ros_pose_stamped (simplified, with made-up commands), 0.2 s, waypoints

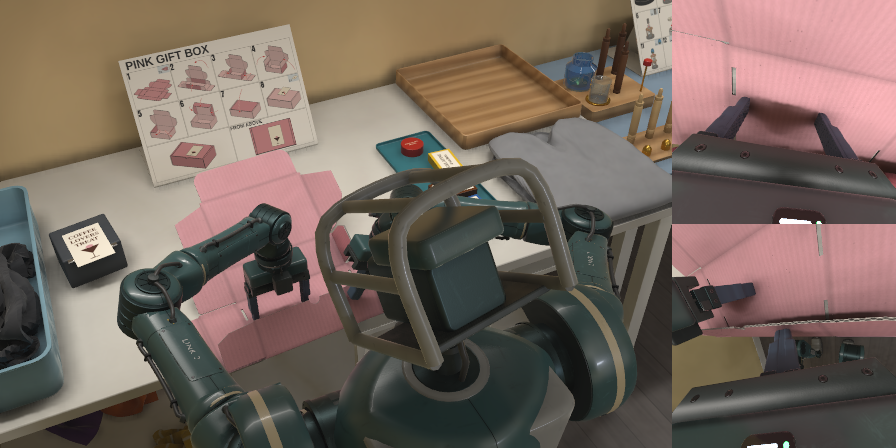R 463 -68 840, 9 46 -88, 4 -89 -46, 0. L 527 62 795, 1 0 -100, 3 -100 0, 90. Base. Camera -465 311 1823, 73 -27 -63, -38 -92 -4
right_pose: {position: {x: 0.4634, y: -0.0682, z: 0.8396}, orientation: {x: -0.970, y: -0.010, z: -0.047, w: 0.237}}
right_gripper: {position: 0.0000}
left_pose: {position: {x: 0.5272, y: 0.0620, z: 0.7948}, orientation: {x: 1.000, y: 0.015, z: 0.003, w: 0.000}}
left_gripper: {position: 0.0898}
base: {forward: 0.0000, left: 0.0000, turn_left: 0.000}

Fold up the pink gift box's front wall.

right_pose: {position: {x: 0.4223, y: -0.1012, z: 0.8374}, orientation: {x: -0.976, y: -0.018, z: -0.024, w: 0.216}}
right_gripper: {position: 0.0004}
left_pose: {position: {x: 0.5249, y: 0.0632, z: 0.7795}, orientation: {x: 1.000, y: 0.009, z: -0.001, w: -0.002}}
left_gripper: {position: 0.0900}
base: {forward: -0.0005, left: 0.0004, turn_left: 0.000}
